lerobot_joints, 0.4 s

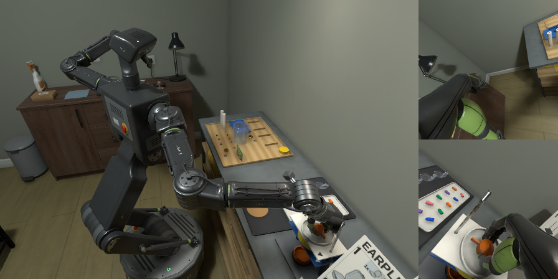R joints 105 120 -98 73 97 -58 -23, 189 -762 165, 2 2 -100, 89 -46 1, 25, tips 16 26 124, 23 66 125, 6 65 125, -10 43 56, -22 41 51. L joints 62 114 -35 111 108 -76 7, 312 482 386, 0 0 -100, -100 0 0, 96, tips 15 12 123, 21 -106 124, 4 -106 125, -13 -107 122, -28 -104 102. Torso joints 392. Base. Camera -376 -891 815, 56 62 -55, 73 -68 -3
{"right_j1.pos": 105.1, "right_j2.pos": 120.4, "right_j3.pos": -98.2, "right_j4.pos": 72.8, "right_j5.pos": 96.8, "right_j6.pos": -58.0, "right_j7.pos": -23.4, "right_grip.pos": 26, "right_thumb_x.pos": 15.6, "right_thumb_y.pos": 25.6, "right_thumb_z.pos": 124.3, "right_index_x.pos": 23.4, "right_index_y.pos": 65.7, "right_index_z.pos": 125.0, "right_middle_x.pos": 5.7, "right_middle_y.pos": 65.5, "right_middle_z.pos": 125.1, "right_ring_x.pos": -9.8, "right_ring_y.pos": 43.3, "right_ring_z.pos": 55.8, "right_little_x.pos": -21.6, "right_little_y.pos": 41.4, "right_little_z.pos": 50.6, "left_j1.pos": 62.3, "left_j2.pos": 114.3, "left_j3.pos": -34.6, "left_j4.pos": 111.4, "left_j5.pos": 108.2, "left_j6.pos": -75.9, "left_j7.pos": 6.9, "left_grip.pos": 100, "left_thumb_x.pos": 15.0, "left_thumb_y.pos": 12.0, "left_thumb_z.pos": 123.1, "left_index_x.pos": 21.1, "left_index_y.pos": -105.6, "left_index_z.pos": 124.2, "left_middle_x.pos": 4.0, "left_middle_y.pos": -106.2, "left_middle_z.pos": 125.3, "left_ring_x.pos": -12.5, "left_ring_y.pos": -106.9, "left_ring_z.pos": 121.5, "left_little_x.pos": -28.1, "left_little_y.pos": -104.4, "left_little_z.pos": 102.2, "t1.pos": 392.1, "forward.pos": 0.0, "left.pos": 0.0, "turn_left.pos": 0.0}

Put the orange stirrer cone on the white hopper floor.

{"right_j1.pos": 105.3, "right_j2.pos": 120.4, "right_j3.pos": -98.6, "right_j4.pos": 72.8, "right_j5.pos": 96.9, "right_j6.pos": -57.7, "right_j7.pos": -23.5, "right_grip.pos": 11, "right_thumb_x.pos": 16.6, "right_thumb_y.pos": 40.2, "right_thumb_z.pos": 120.2, "right_index_x.pos": 22.1, "right_index_y.pos": 57.1, "right_index_z.pos": 122.5, "right_middle_x.pos": 6.2, "right_middle_y.pos": 60.0, "right_middle_z.pos": 122.6, "right_ring_x.pos": -9.9, "right_ring_y.pos": 42.7, "right_ring_z.pos": 55.9, "right_little_x.pos": -21.3, "right_little_y.pos": 41.5, "right_little_z.pos": 50.7, "left_j1.pos": 62.3, "left_j2.pos": 114.3, "left_j3.pos": -34.6, "left_j4.pos": 111.4, "left_j5.pos": 108.3, "left_j6.pos": -75.9, "left_j7.pos": 6.9, "left_grip.pos": 100, "left_thumb_x.pos": 15.0, "left_thumb_y.pos": 12.0, "left_thumb_z.pos": 123.1, "left_index_x.pos": 21.1, "left_index_y.pos": -105.6, "left_index_z.pos": 124.2, "left_middle_x.pos": 4.0, "left_middle_y.pos": -106.2, "left_middle_z.pos": 125.3, "left_ring_x.pos": -12.6, "left_ring_y.pos": -106.9, "left_ring_z.pos": 121.5, "left_little_x.pos": -28.2, "left_little_y.pos": -104.3, "left_little_z.pos": 102.2, "t1.pos": 392.1, "forward.pos": 0.0, "left.pos": 0.0, "turn_left.pos": 0.0}
